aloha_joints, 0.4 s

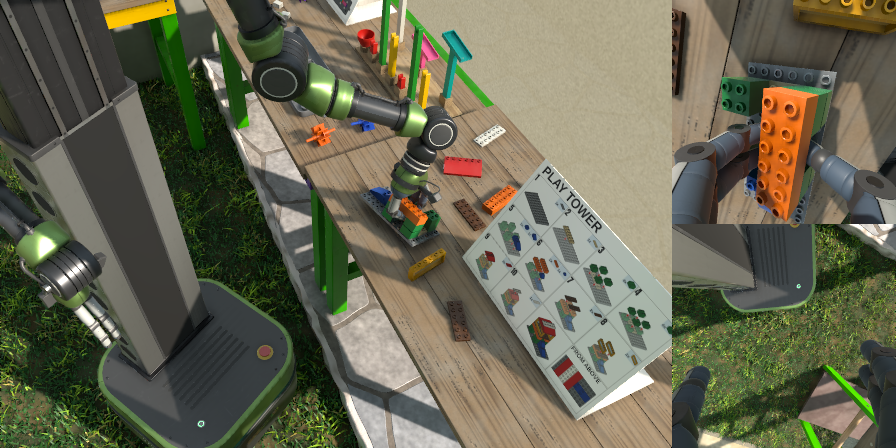R joints 1 -45 112 -1 -107 -1, 73 -221 884, 0 0 -100, 100 0 0, 126, tips 0 -75 146, 12 74 147, -12 74 147. L joints 36 11 59 22 -98 38, 409 415 829, 2 8 -100, -25 -97 -8, 19, tips 0 18 145, 12 -18 146, -12 -18 146. Torso joints 826. Base. Camera 823 -417 1942, -37 50 -79, 80 60 0
[0.621, 0.196, 1.035, 0.383, -1.718, 0.663, 0.15, 0.000, 0.018, 0.145, 0.012, -0.018, 0.146, -0.012, -0.018, 0.146, 0.025, -0.781, 1.951, -0.016, -1.869, -0.025, 1.00, 0.000, -0.075, 0.146, 0.012, 0.074, 0.147, -0.012, 0.074, 0.147, 0.826, 0.000, 0.000, 0.000]

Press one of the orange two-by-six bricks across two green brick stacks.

[0.553, 0.100, 1.149, 0.323, -1.600, 0.720, 0.14, 0.000, 0.019, 0.145, 0.012, -0.017, 0.146, -0.012, -0.017, 0.146, 0.023, -0.781, 1.951, -0.015, -1.869, -0.024, 1.00, 0.000, -0.075, 0.146, 0.012, 0.074, 0.147, -0.012, 0.074, 0.147, 0.826, 0.000, 0.000, 0.000]
